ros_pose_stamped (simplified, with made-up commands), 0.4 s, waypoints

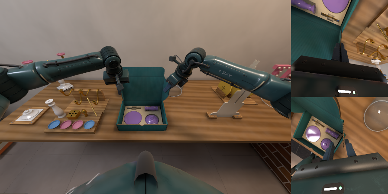R 549 -124 203, 30 30 -90, 69 -72 -1, 34. L 553 141 203, 38 6 -93, -16 99 0, 3. Base. Head 0 41. Camera 114 0 522, 75 0 -66, 0 -100 0
right_pose: {position: {x: 0.5487, y: -0.1237, z: 0.2032}, orientation: {x: -0.905, y: -0.365, z: -0.203, w: 0.086}}
right_gripper: {position: 0.0340}
left_pose: {position: {x: 0.5533, y: 0.1406, z: 0.2026}, orientation: {x: -0.078, y: 0.978, z: 0.014, w: 0.193}}
left_gripper: {position: 0.0025}
base: {forward: 0.0000, left: 0.0000, turn_left: 0.000}
head: {pan: 0.001, tilt: 0.720}

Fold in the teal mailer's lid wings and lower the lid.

right_pose: {position: {x: 0.5438, y: -0.1222, z: 0.2028}, orientation: {x: -0.840, y: -0.488, z: -0.204, w: 0.119}}
right_gripper: {position: 0.0337}
left_pose: {position: {x: 0.5532, y: 0.1396, z: 0.2026}, orientation: {x: -0.077, y: 0.978, z: 0.013, w: 0.193}}
left_gripper: {position: 0.0042}
base: {forward: 0.0000, left: 0.0002, turn_left: 0.000}
